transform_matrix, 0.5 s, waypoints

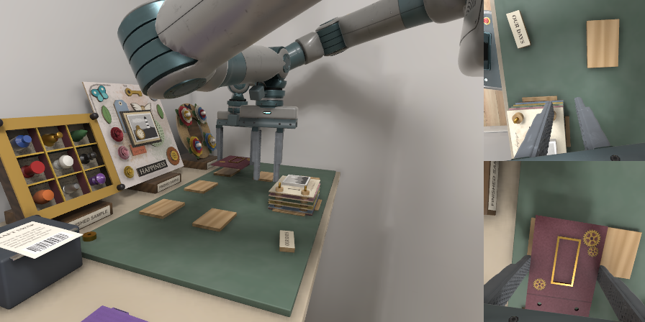R 706 -296 71, 1 0 -100, -98 -18 -1, 109. L 475 -63 104, -1 0 -100, 96 26 -1, 36. Base. Camera 173 570 295, 49 -84 -22, -86 -51 3
right matrix: 0.177 -0.984 0.008 0.706 -0.984 -0.177 -0.003 -0.296 0.005 -0.008 -1.000 0.071; gripper: 0.109
left matrix: -0.264 0.965 -0.005 0.475 0.965 0.264 0.000 -0.063 0.001 -0.005 -1.000 0.104; gripper: 0.036
base: 0.000 0.000 0.000

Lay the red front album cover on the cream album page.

right matrix: 0.186 -0.983 0.001 0.522 -0.983 -0.186 0.002 -0.216 -0.002 -0.002 -1.000 0.099; gripper: 0.104
left matrix: -0.692 0.722 -0.001 0.587 0.722 0.692 -0.003 0.107 -0.001 -0.003 -1.000 0.081
